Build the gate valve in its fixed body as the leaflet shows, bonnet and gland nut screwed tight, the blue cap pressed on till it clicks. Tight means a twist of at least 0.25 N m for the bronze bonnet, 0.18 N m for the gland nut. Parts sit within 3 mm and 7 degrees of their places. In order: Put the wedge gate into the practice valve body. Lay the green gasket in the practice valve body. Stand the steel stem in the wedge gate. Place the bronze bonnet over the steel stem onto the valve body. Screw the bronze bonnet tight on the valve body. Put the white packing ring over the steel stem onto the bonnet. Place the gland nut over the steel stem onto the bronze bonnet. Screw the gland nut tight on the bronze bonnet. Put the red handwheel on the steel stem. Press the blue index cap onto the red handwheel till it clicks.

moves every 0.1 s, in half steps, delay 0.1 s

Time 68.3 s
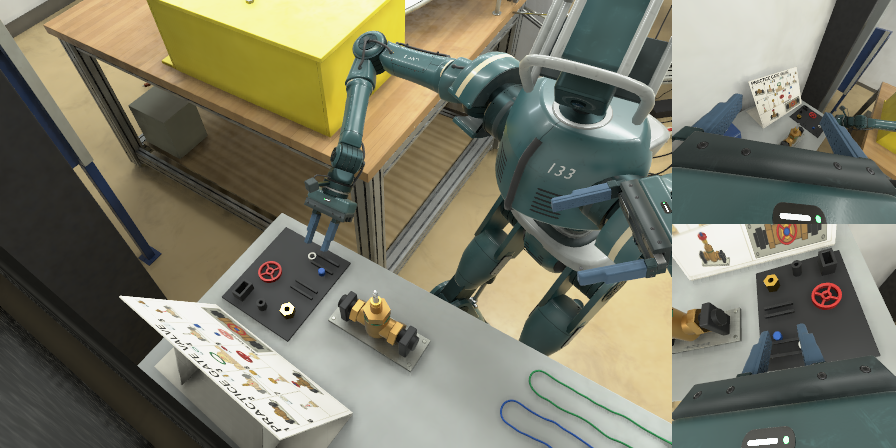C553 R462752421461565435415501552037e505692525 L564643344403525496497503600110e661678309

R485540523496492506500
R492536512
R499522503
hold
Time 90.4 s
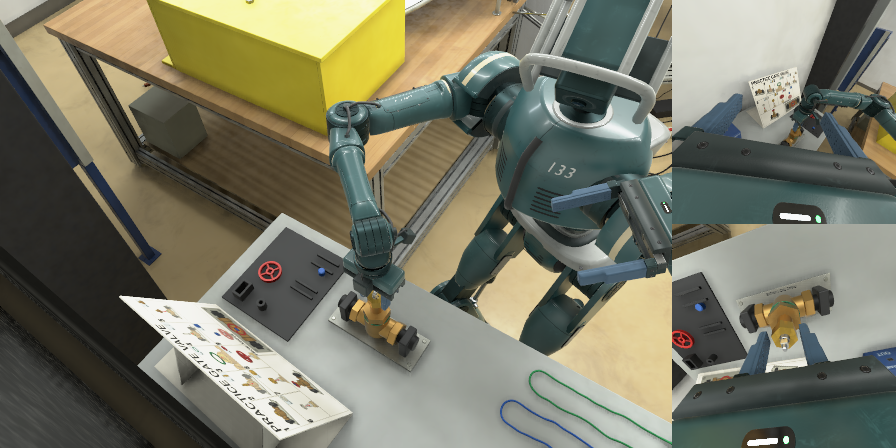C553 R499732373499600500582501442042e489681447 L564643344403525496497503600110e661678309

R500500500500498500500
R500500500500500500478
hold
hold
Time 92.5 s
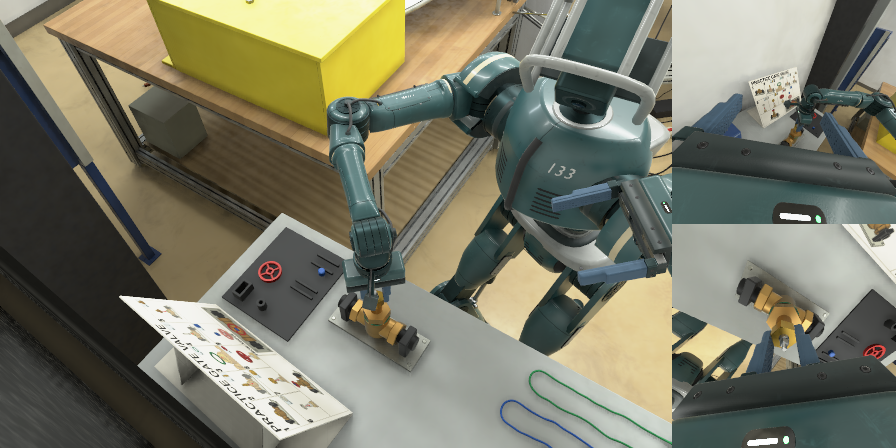C553 R499733373500600501400500506030e489679447 L564643344403525496497503600110e661678309

R497500499498614501500
R497500499498614501500
R497500499498614501500
R497500499501612502500
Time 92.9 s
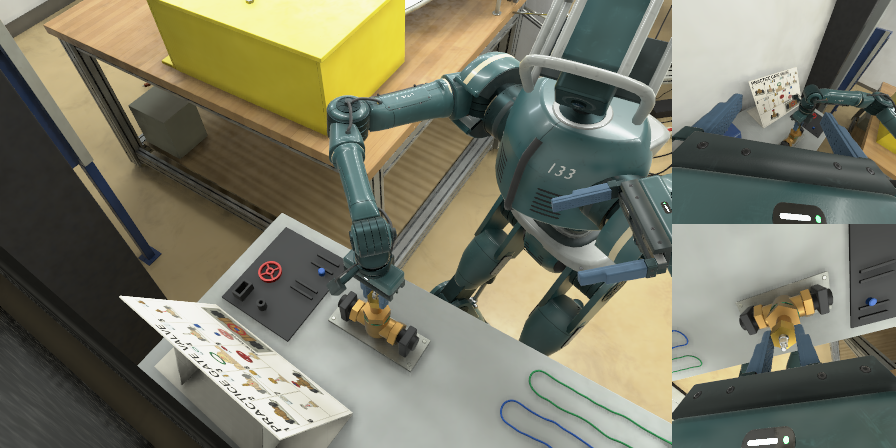C553 R499733373501600500438500578030e489678447 L564643344403525496497503600110e661678309

R496500500501612502500
R496500500498614501500
R496500500501614502500
R496500500501614502500
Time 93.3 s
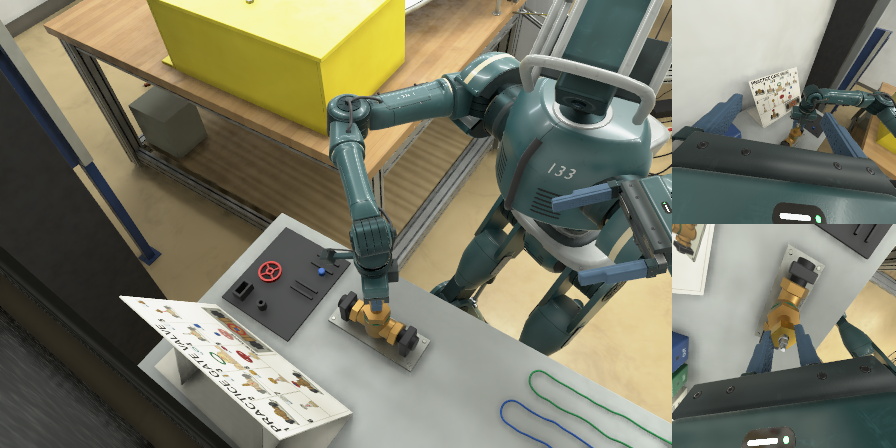C553 R499733373500600500516500599030e489677447 L564643344403525496497503600110e661678309

R496500500501614502500
R496500501501610502500
R496500501501592502500e502486499
R496500501500570500514
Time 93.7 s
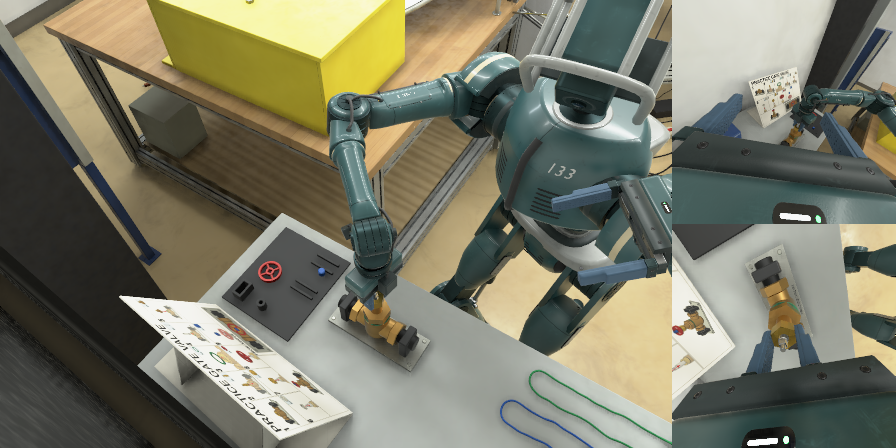C553 R499733373500600500580500560030e489676447 L564643344403525496497503600110e661678309

R496500501500538500512
hold
R502500499501502502500
R502500499501492502500
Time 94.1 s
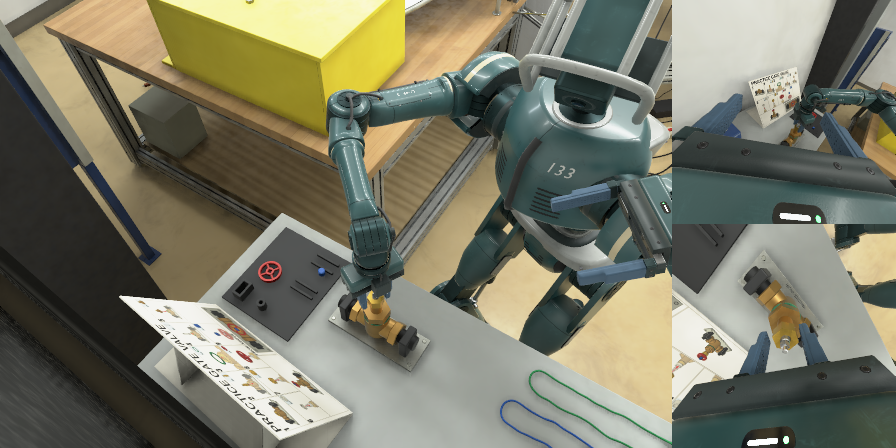C553 R499733373500600500589500545042e489675447 L564643344403525496497503600110e661678309

R500500500500454500500
R500500500500412500500
R500500500500390500500
R500500500500386500500
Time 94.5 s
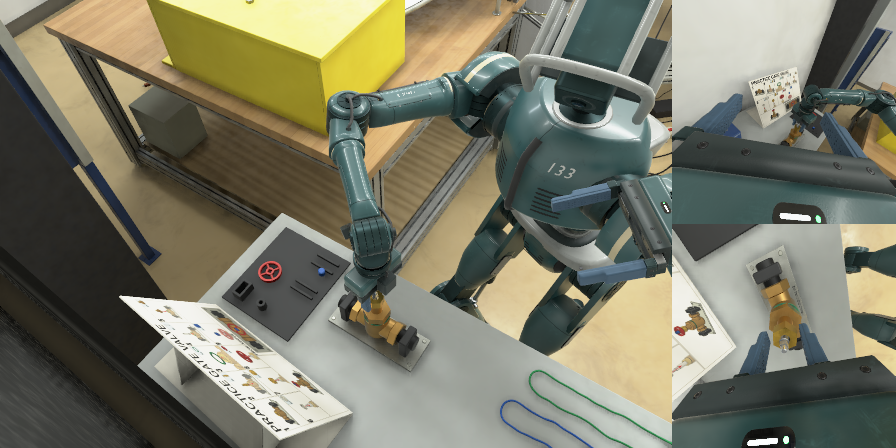C553 R499733373500600500554500584042e489676447 L564643344403525496497503600110e661678309

R500500500500388500500
R500500500500388500500
R500500500501386502500
R500500500501386502500
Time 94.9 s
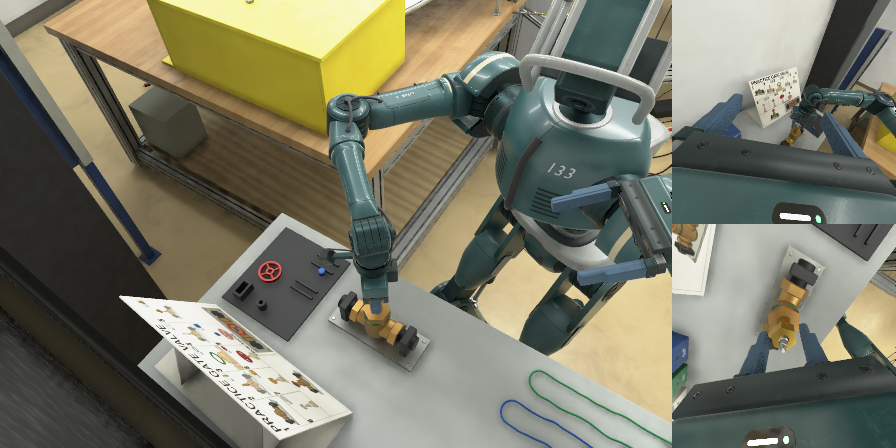C553 R499733373500600500474500596042e489678447 L564643344403525496497503600110e661678309

R500500500500386500500
R500500500500388500500
R500500500500388500500
R500500500500386500500
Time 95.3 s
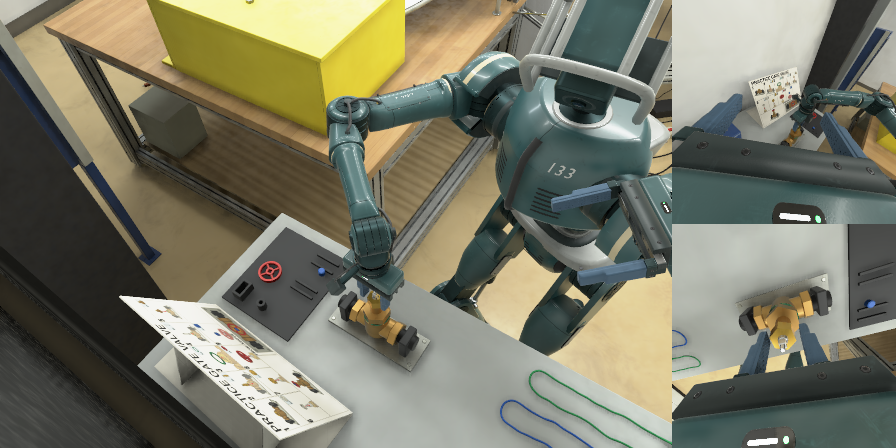C553 R499733373500600500416500555042e489679447 L564643344403525496497503600110e661678309

R500500500500386500500
R500500500501386502500
R500500500501388502500
R500500500502388499500
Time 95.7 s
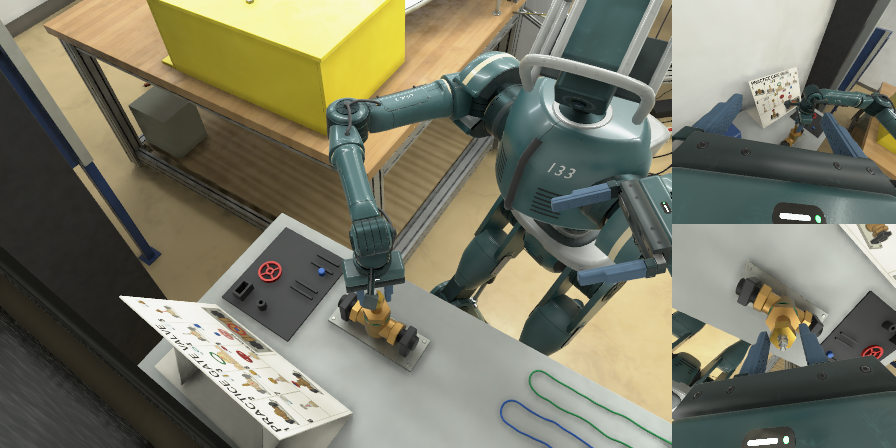C553 R499733373499600500407499464042e489680447 L564643344403525496497503600110e661678309

R500500500502386499500
R500500500500386500500
R502500499500386500500
R500500500500388500500
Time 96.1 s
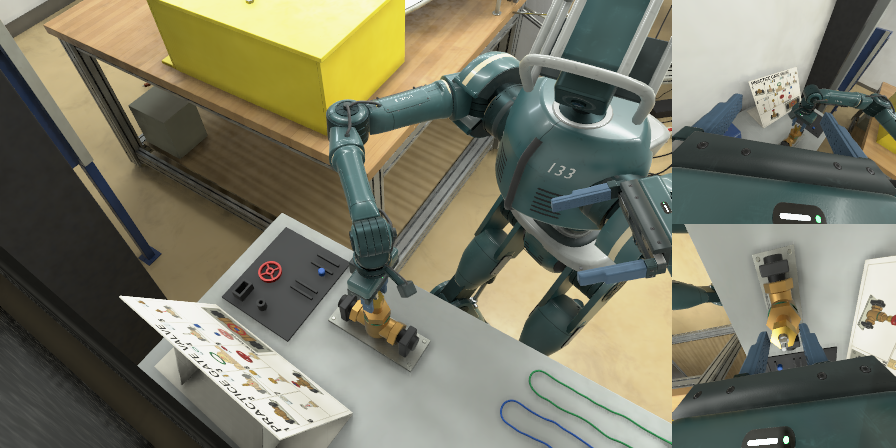C553 R499733373500600500454500411042e489681447 L564643344403525496497503600110e661678309

R500500500500388500500e500496500
R498500501500386500500
R500500500500386500500
R500502500500390500500
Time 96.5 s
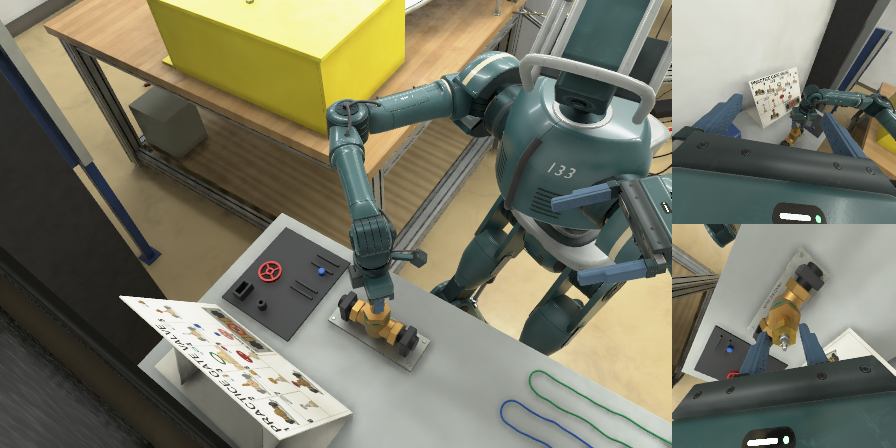C553 R499733373500600500536500407042e489681447 L564643344403525496497503600110e661678309

R500500500501408502500
R500500500501432502500
R500500500500462500500
R500500500
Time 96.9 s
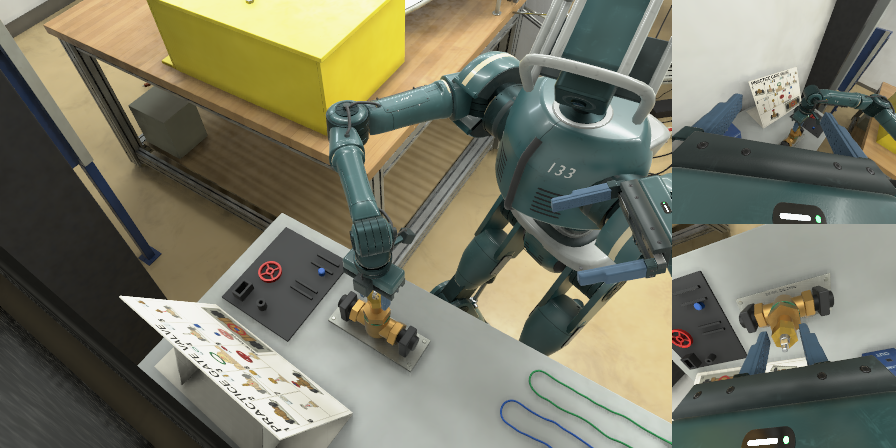C553 R499733373499600500583500445042e489682447 L564643344403525496497503600110e661678309

hold
R500500500500500500478
hold
hold
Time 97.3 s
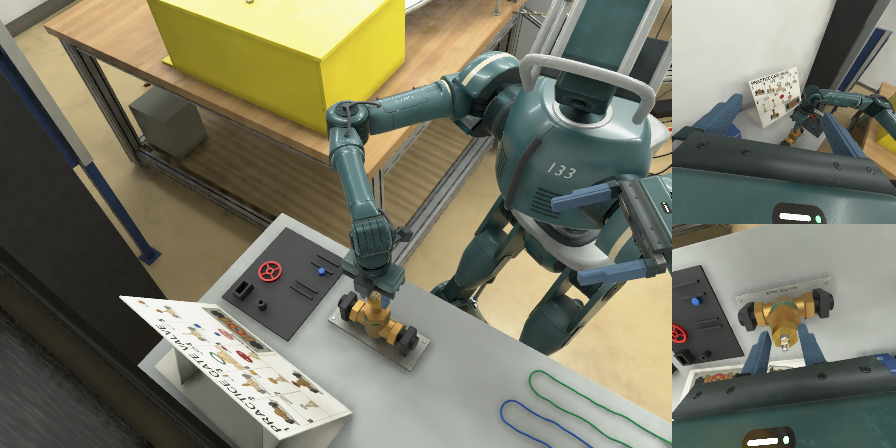C553 R499733373500600500584500446034e489682447 L564643344403525496497503600110e661678309

hold
hold
hold
R498500501500548500500
R498500501500594500500
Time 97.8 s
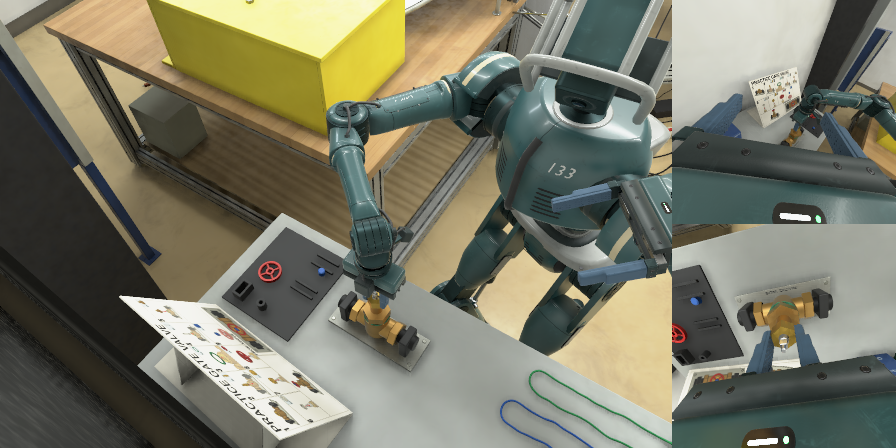C553 R499733373500600500582500443030e489682447 L564643344403525496497503600110e661678309

R498500501500612500500
R498500501500614500500
R498500501500614500500
R498500501500614500500
